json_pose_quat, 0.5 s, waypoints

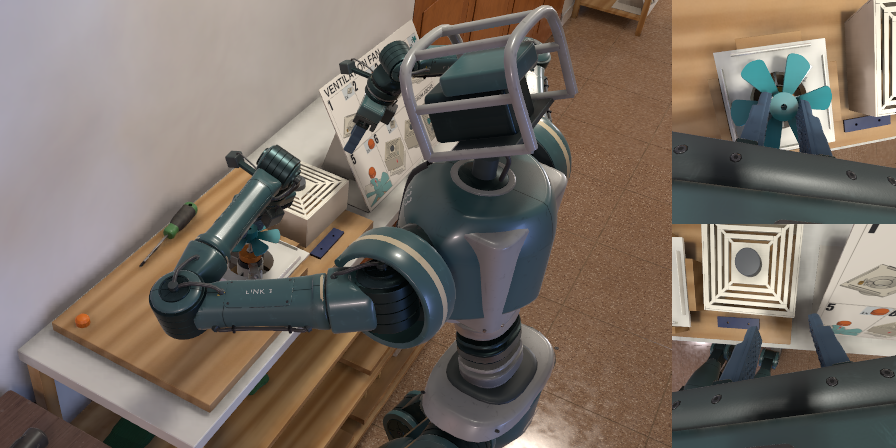R 412 -227 215, 33 13 -93, 36 -93 0, 52. L 437 74 159, 39 -11 -91, -26 -96 1, 29. Base. Camera -382 1054 1220, 42 -65 -63, -81 -58 6
{"right": {"position": [0.412, -0.227, 0.215], "rotation": [0.032, -0.967, -0.179, -0.177], "gripper": 0.052}, "left": {"position": [0.437, 0.074, 0.159], "rotation": [0.030, 0.969, -0.129, 0.207], "gripper": 0.029}, "base": [0.000, 0.000, 0.000]}

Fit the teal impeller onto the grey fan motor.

{"left": {"position": [0.437, 0.074, 0.154], "rotation": [0.029, 0.970, -0.128, 0.203], "gripper": 0.025}}
